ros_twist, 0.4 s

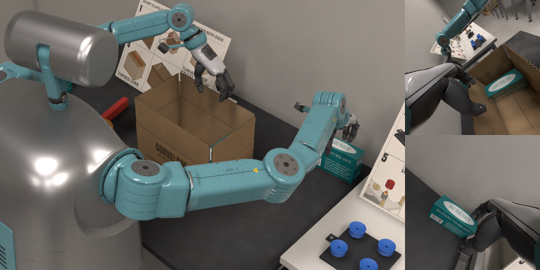R 718 -331 924, 0 0 -100, 100 -8 0, 71, tips 15 3 124, 21 90 125, 4 90 125. L 563 -7 1029, 2 0 -100, -12 99 0, 57, tips 15 -11 125, 21 -82 126, 4 -83 125. Base. Camera -468 -869 1984, 58 51 -64, 66 -76 0

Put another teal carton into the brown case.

right_twist: {linear: {x: 0.000, y: 0.000, z: 0.000}, angular: {x: 0.00, y: 0.00, z: 0.00}}
right_gripper: {position: 0.071}
right_thumb: {thumb_x: 0.000, thumb_y: 0.000, thumb_z: 0.000}
right_index: {index_x: 0.000, index_y: 0.000, index_z: 0.000}
right_middle: {middle_x: 0.000, middle_y: 0.000, middle_z: 0.000}
left_twist: {linear: {x: 0.000, y: 0.000, z: 0.000}, angular: {x: 0.00, y: 0.00, z: 0.00}}
left_gripper: {position: 0.057}
left_thumb: {thumb_x: 0.000, thumb_y: 0.000, thumb_z: 0.000}
left_index: {index_x: 0.000, index_y: 0.000, index_z: 0.000}
left_middle: {middle_x: 0.000, middle_y: 0.000, middle_z: 0.000}
cmd_vel: {linear: {x: 0.063, y: -0.036}, angular: {z: 0.206}}
